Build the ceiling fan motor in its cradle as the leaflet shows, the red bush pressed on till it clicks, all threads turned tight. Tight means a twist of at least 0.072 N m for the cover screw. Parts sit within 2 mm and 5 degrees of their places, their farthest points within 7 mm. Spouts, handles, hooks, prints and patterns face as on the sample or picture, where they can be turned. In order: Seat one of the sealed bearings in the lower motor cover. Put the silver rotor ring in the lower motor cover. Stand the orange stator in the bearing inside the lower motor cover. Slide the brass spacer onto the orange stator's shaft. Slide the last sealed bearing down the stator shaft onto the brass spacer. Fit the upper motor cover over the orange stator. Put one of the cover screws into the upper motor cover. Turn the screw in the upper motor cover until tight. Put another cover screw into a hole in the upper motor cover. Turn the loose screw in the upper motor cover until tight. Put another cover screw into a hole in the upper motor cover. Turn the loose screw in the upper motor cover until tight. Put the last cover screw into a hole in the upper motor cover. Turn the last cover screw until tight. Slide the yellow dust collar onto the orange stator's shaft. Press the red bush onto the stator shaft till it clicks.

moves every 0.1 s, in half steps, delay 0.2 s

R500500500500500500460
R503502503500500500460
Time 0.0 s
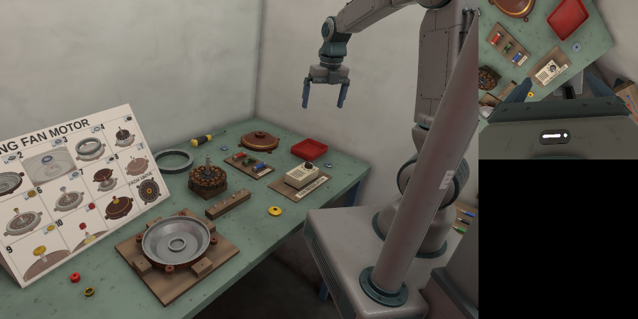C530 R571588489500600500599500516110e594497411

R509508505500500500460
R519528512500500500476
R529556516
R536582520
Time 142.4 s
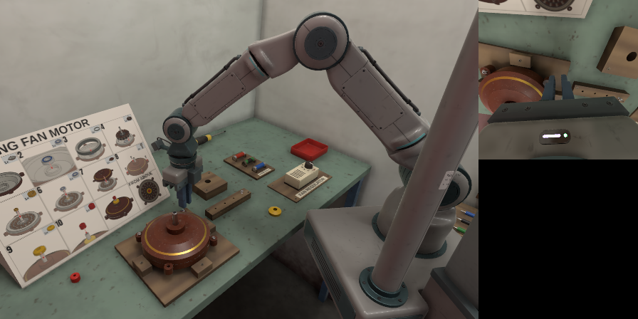C530 R468636418500600500537500593012e539526408

R500500500
hold
hold
R503502494499500499500
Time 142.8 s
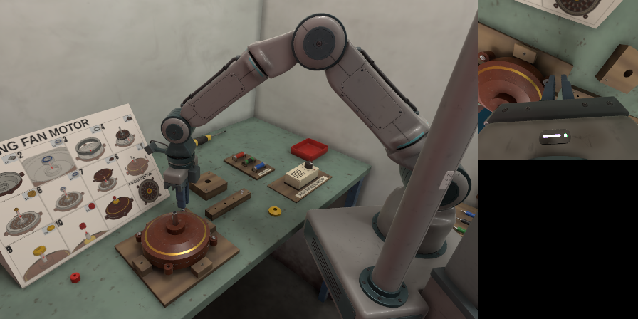C530 R468636417500600500526500596012e538526408

R502504489e497500489
R510504487
R517500491
R524500489500498500500
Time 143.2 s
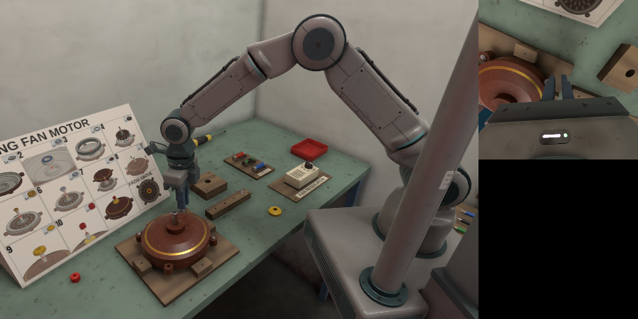C530 R468636416500600500527500596011e538526407

R524500489
R517500497
R509500503
R489500509
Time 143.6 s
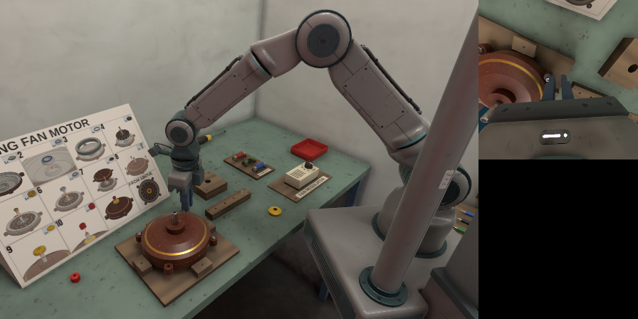C530 R471636415500600500526500597011e540524406

R475500509
R475500504
R487500496
R504500493
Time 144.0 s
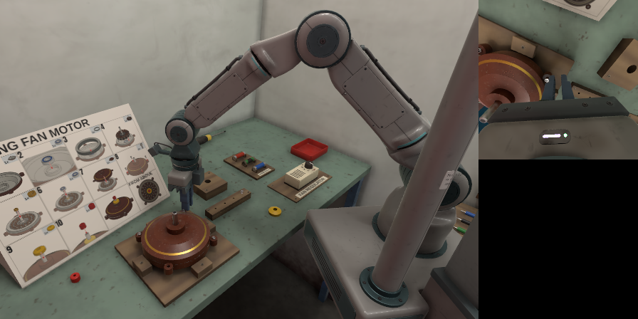C530 R470636416500600500526500597012e539525407

R514500491
R521498489
R524498489
R518498495
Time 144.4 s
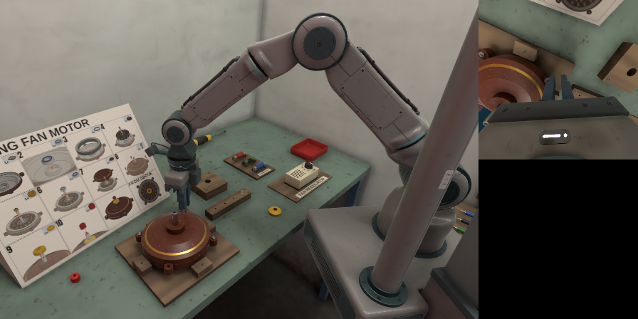C530 R470636416500600500526500597011e539525407

R509498503
R489498509
R475500509
R475502504
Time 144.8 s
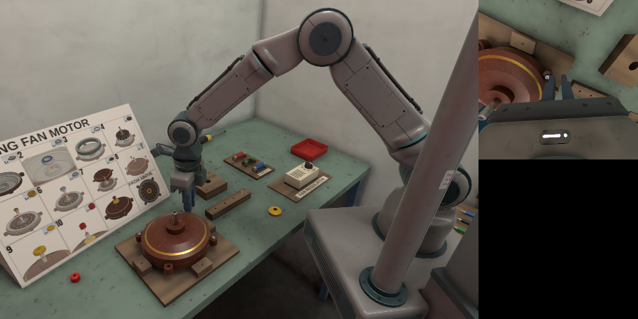C530 R472636416500600500526500597012e540524407

R487502496
R504498493
R514498491
R521498489
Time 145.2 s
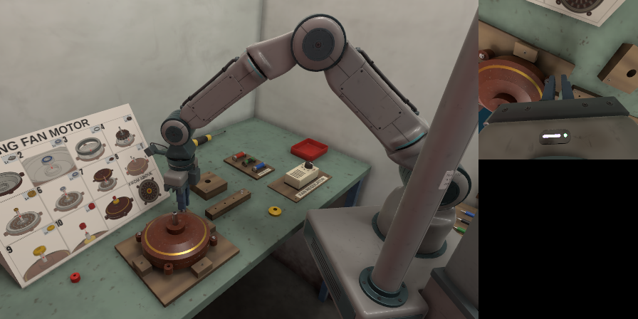C530 R468636416500600500526500597011e538526407

R524498489
R518498495
R509498503
R490498507
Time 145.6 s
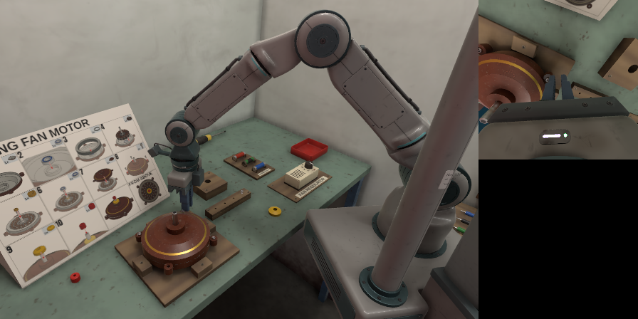C530 R472636415500600500526500597011e540524407

R475500509
R475502504
R487502496
R504498493
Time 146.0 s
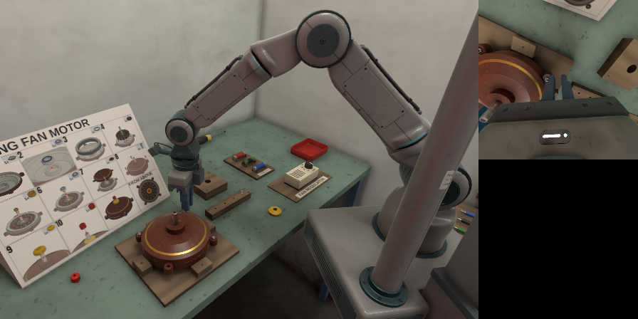C530 R469636416500600500526500597012e538526407

R514498491
R521498489
R524498489
R518498495
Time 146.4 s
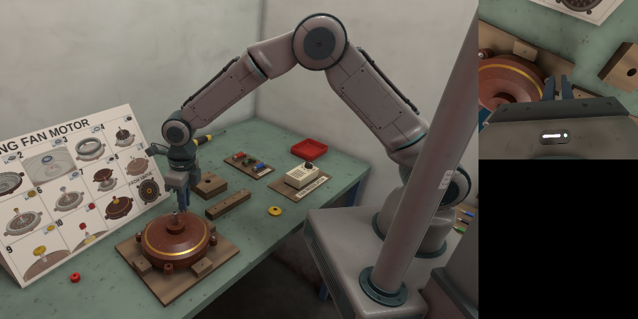C530 R470637416500600500526500597011e539525407

R509498503
R490498507
R476500511
R479500508
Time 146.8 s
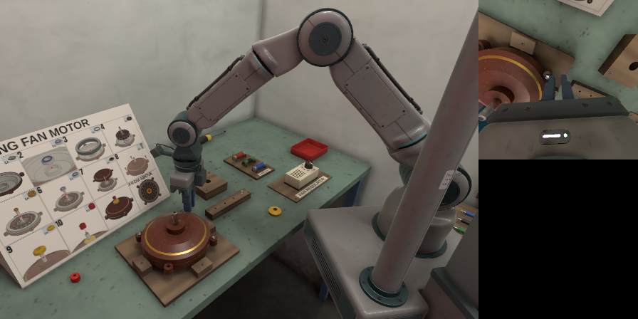C530 R472636416500600500526500597012e540524407

R492500503
hold
hold
R497500497
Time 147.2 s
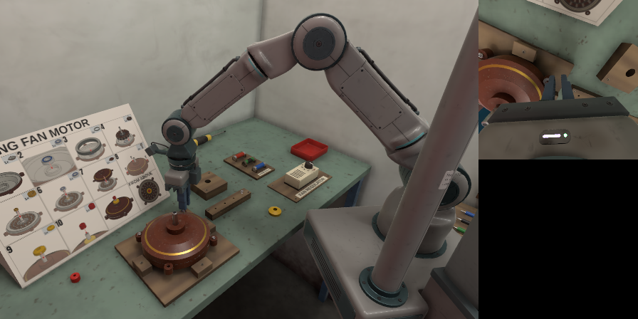C530 R469636417500600500526500597012e538526408

R496500493
R504500490
R514500491
R524500489
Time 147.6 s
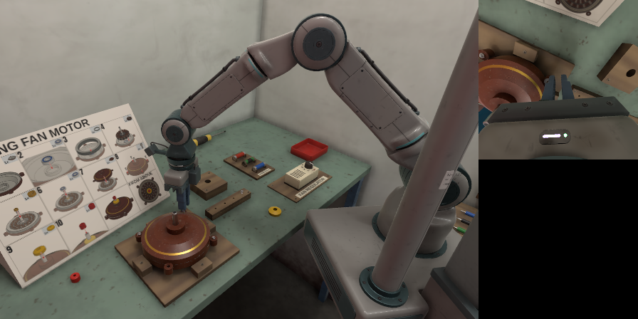C530 R468636416500600500526500597011e538526407

R525500491
R518500495
R507498504
R489498509
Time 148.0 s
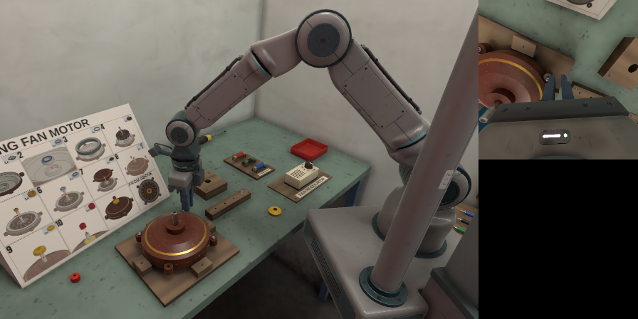C530 R472636415500600500526500597011e540524407

R475500509
R475502504
R487502496
R503498491
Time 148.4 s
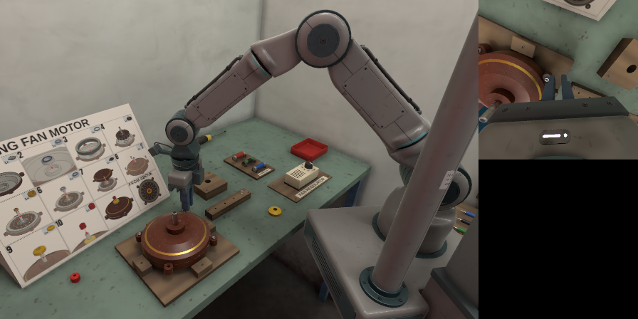C530 R469636416500600500526500597012e538526408

R514498491
R524498489
R525498491
R518498495
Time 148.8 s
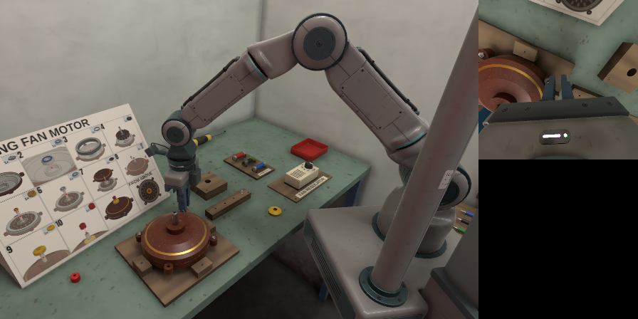C530 R470636416500600500526500597011e539525407

R507498504
R490500507
R475500509
R473500502
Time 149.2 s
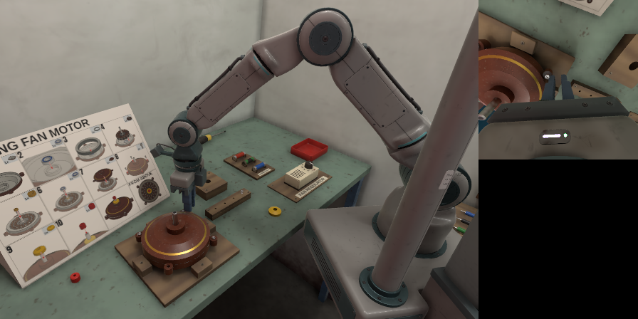C530 R472636416500600500526500597012e540524407

R487500496
R504500493
R514500491
R522500488
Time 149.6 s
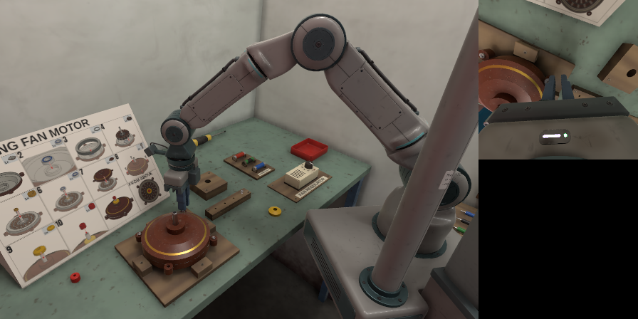C530 R468636416500600500526500597011e538526407

R525498491
R520498497
R509498503
R489500509
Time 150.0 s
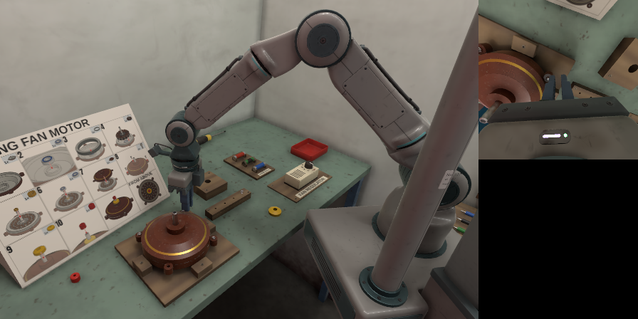C530 R472636415500600500526500597011e540524407

R473500511
R475500504
R489500495
R503500491
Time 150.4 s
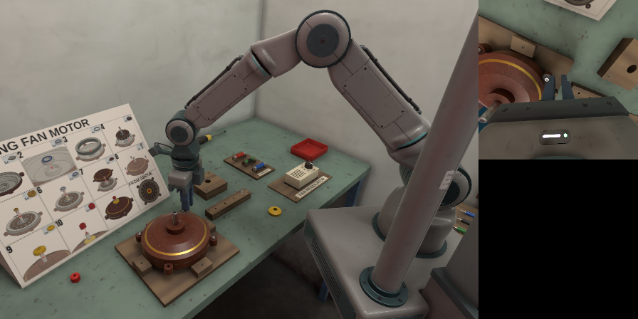C530 R469636417500600500526500597012e539526408

R514500491
R522500488
R525500491
R518498495
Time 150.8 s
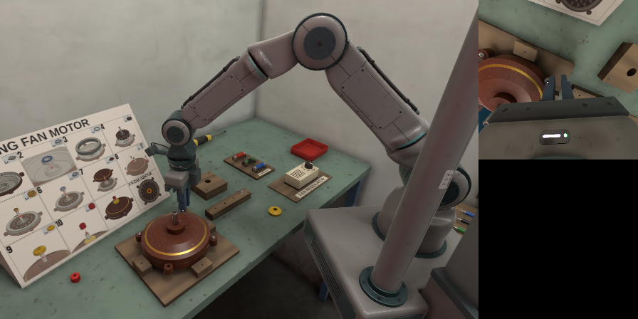C530 R470636416500600500526500597011e539525407

R509498503
R489500509
R475500512
R478500506
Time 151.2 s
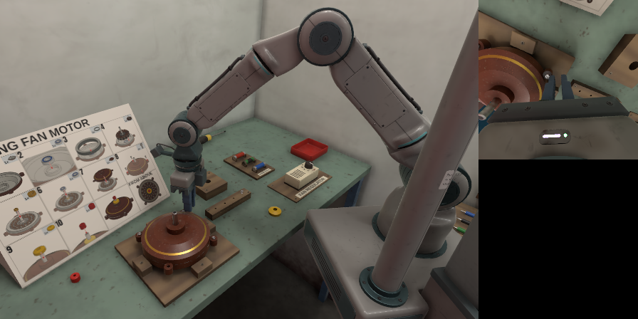C530 R472636416500600500526500597012e540524407

hold
hold
hold
R497500497
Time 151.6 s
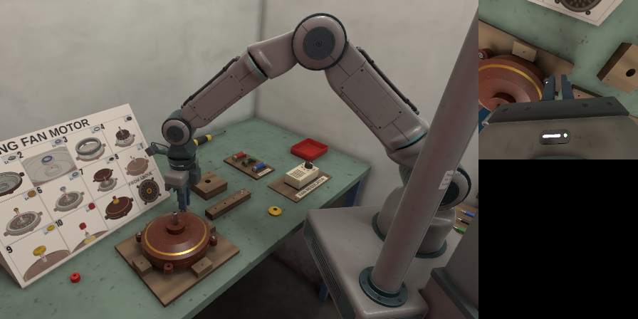C530 R469636417500600500526500597012e539526408

R496500496
R504500493
R514500494
R522500491
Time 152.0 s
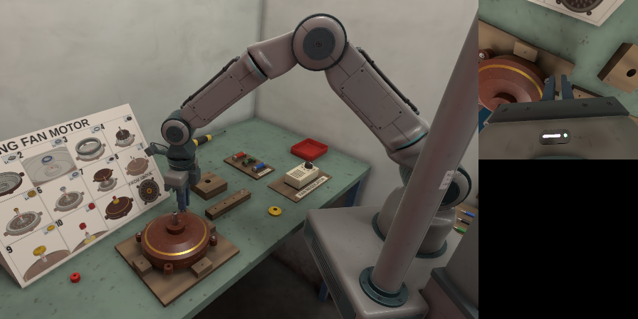C530 R469636416500600500526500597011e538526408

R524500492
R517500497
R507500504
R496500507
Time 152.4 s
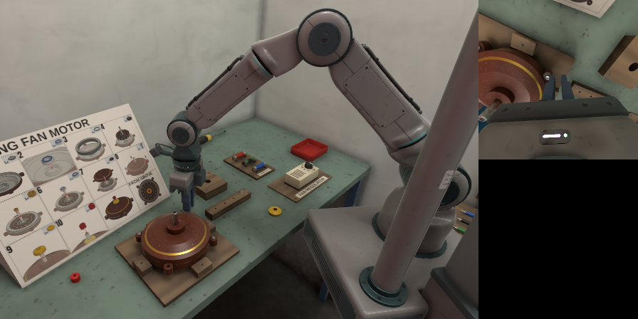C530 R472636415500600500526500597012e541524407

R487500507
R486500500
R490498496
R501500493
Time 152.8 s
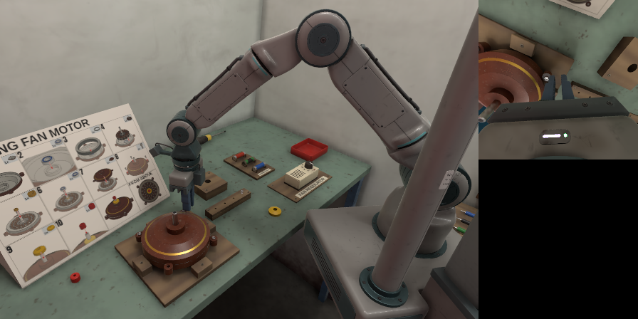C530 R471636416500600500526500597012e540525408

R508500494
R513500493
R514500494
R511500500
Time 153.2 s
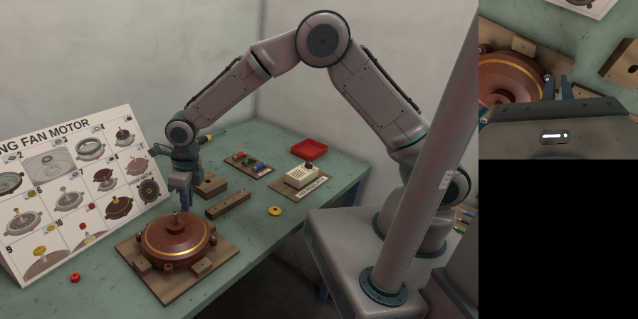C530 R471636415500600500526500597011e540524407

R506500505
R488498510
R473498511
R478500506
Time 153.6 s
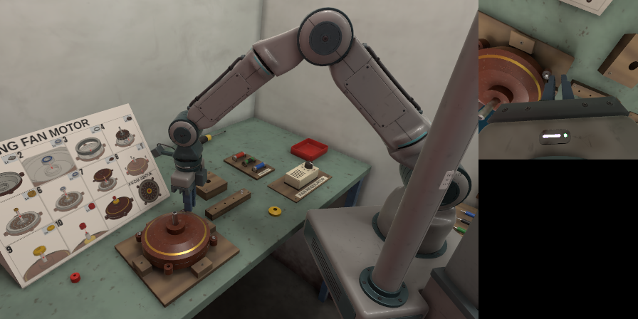C530 R472636416500600500526500597012e540524408

hold
hold
hold
R504500498
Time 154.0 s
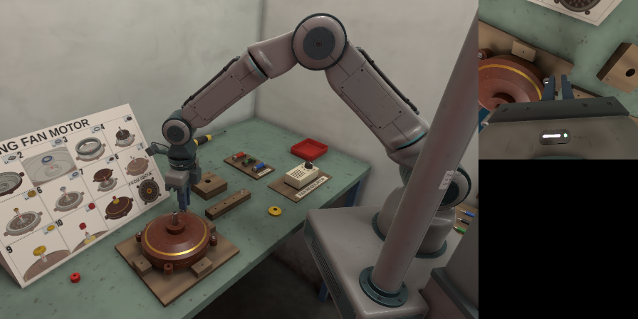C530 R469636417500600500526500597012e539526408

R507498496500502503500
R504498493
R498498493
R503502494
R510502493
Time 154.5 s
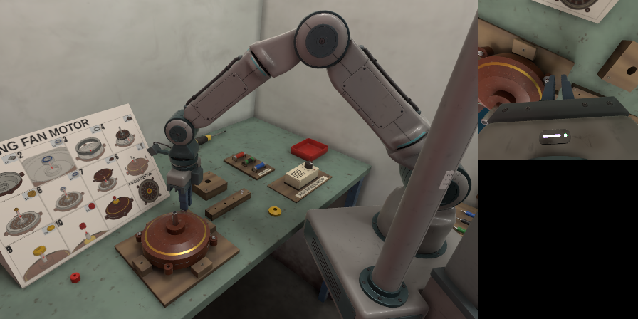C530 R470636416499600500526500596012e539525408

R517502491
R518500492
R514500497
R507500504
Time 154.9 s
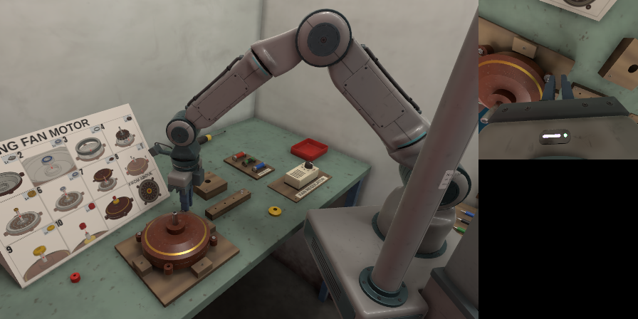C530 R471636415499600500527500596011e541524407

R489500509
R473500511
R478500506
hold
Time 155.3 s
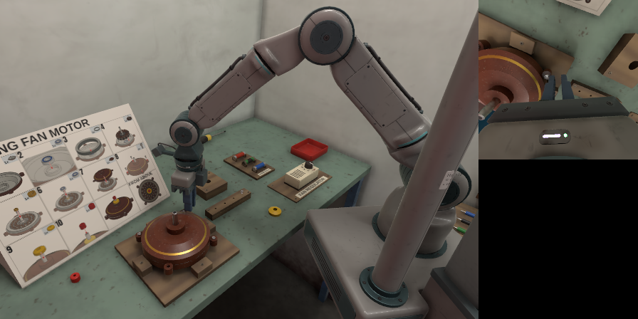C530 R472636416499600500526500596012e541524408

hold
hold
R508498500501498499500
R517498497500498497500
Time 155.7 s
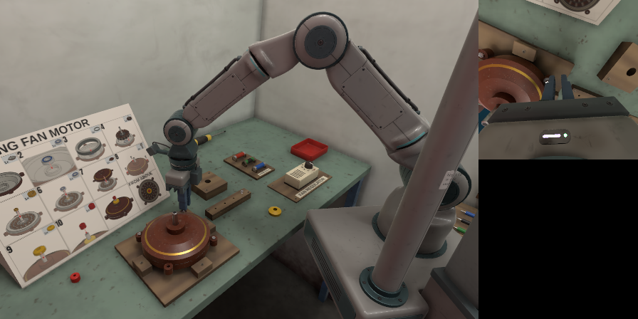C530 R469636417499600500526500596012e539526408

R513498493
R503500491
R498500493
R505500494
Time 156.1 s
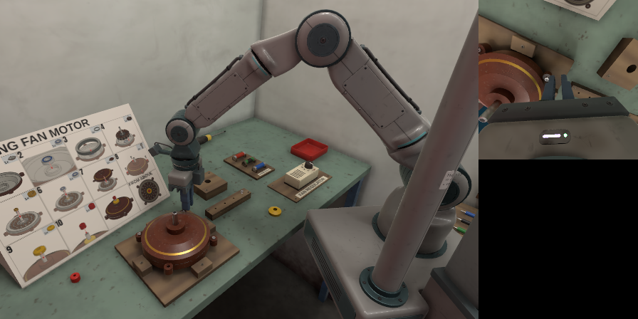C530 R471636416500600500526500597012e540525408

R510500495
R513500495
R508500500
R503500506
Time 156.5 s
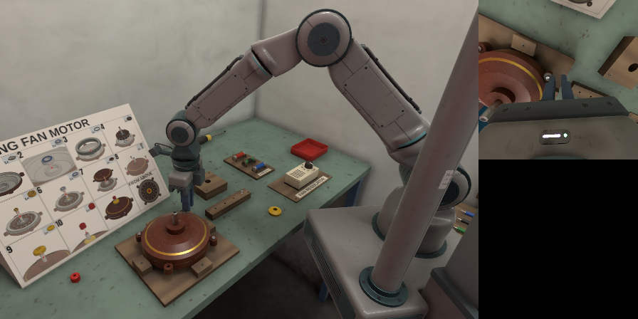C530 R472636415500600500526500597011e540524407

R488500510
R473500511
R478500506
R492500503
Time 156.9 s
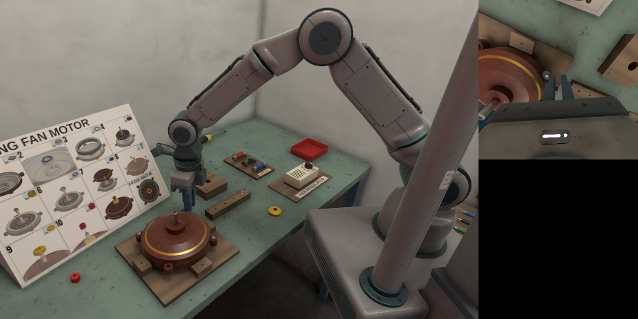C530 R471636416500600500526500597012e539525408

hold
hold
R493498502500516500503
R487498502501532501500
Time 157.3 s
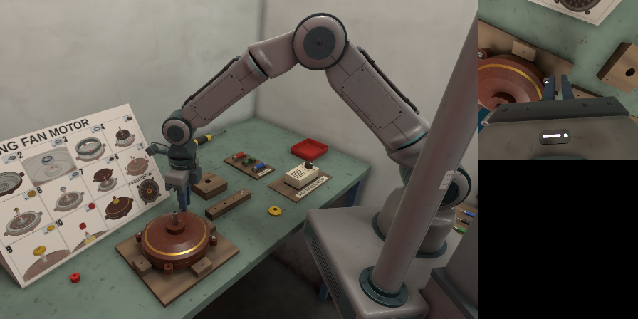C530 R469636417500600500526500597012e539526408

R489498498501546501500
R491498492500552500500
R495498487500556500500
R497500486500558500500
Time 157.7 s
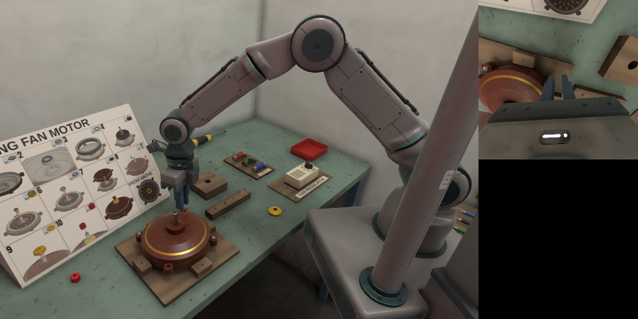C530 R467636417500600500548500588015e537527405

R501500487500558500500
R505500491500556500500
R510500493500554500500
R511502494500548500500e501496473
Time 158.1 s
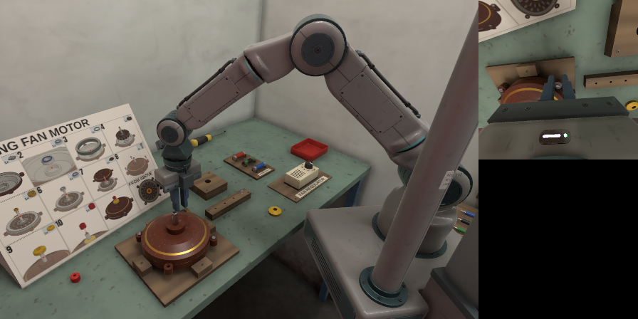C530 R466636414500600500579500562015e537527400

R508502494500538500500
R505502494500526500500
hold
hold
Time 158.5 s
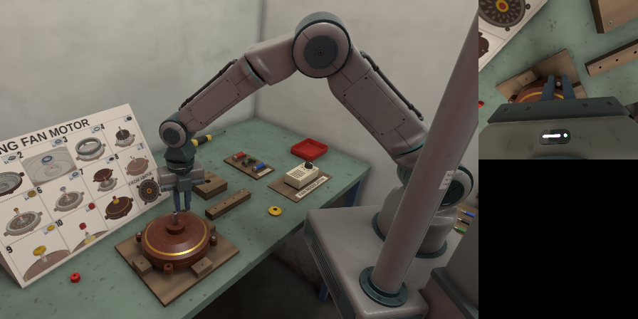C530 R468636413499600500594501535015e537526396

hold
R500500500500500500485
hold
hold
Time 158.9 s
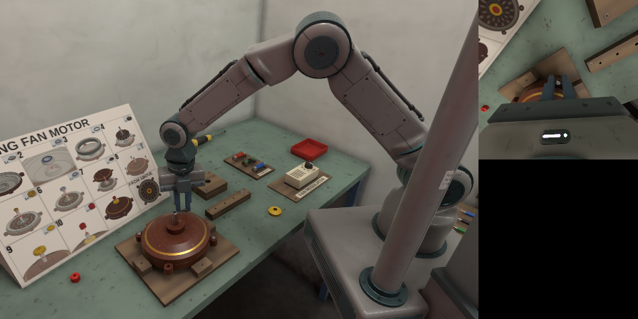C530 R468636413499600500595501532009e537526396

hold
R501500499501508499500
R501500499501522499500
R503500500500540500500
